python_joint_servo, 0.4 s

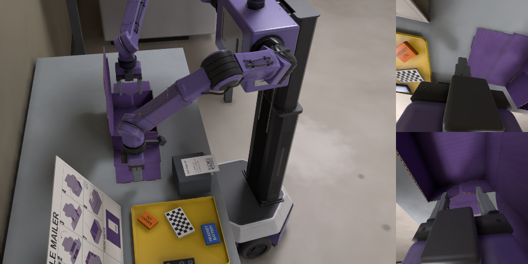R joints 106 31 59 100 -58 -78 3, 490 -110 83, 1 0 -100, 99 -14 1, 65. L joints 121 28 21 88 -38 -54 34, 547 303 45, 1 6 -100, -14 -99 -6, 0. Torso joints 768. Base. Camera 665 1267 1147, -23 -69 -68, -95 30 2
right.servo_j([1.851, 0.533, 1.032, 1.745, -1.011, -1.355, 0.059])
right.gripper.move(0.065)
left.servo_j([2.104, 0.490, 0.363, 1.530, -0.671, -0.950, 0.600])
left.gripper.move(0.000)
torso.move(0.768)
base.move(0.000, 0.000, 0.000)

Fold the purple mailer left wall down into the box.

right.servo_j([1.833, 0.527, 1.031, 1.723, -1.006, -1.353, 0.041])
right.gripper.move(0.066)
left.servo_j([2.091, 0.484, 0.366, 1.512, -0.668, -0.951, 0.598])
